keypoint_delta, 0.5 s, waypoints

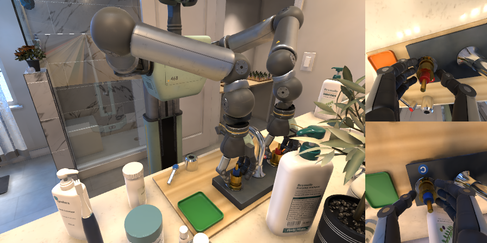R 152 386 457, 8 100 4, 88 -9 47, 44, tips 0 -30 145, 23 26 146, 0 32 147, -23 26 146. L 326 385 564, 8 100 3, -97 8 -22, 44, tips 0 31 145, 23 -26 146, 0 -30 147, -23 -26 146. Base. Camera 467, -1 41 91, 100 1 0

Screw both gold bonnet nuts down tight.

R512500495539499481425500539t500500500i500501500m500497500r500501500 L508501492533499473439499558t500499501i500499500m500501500r500498500 B500500500
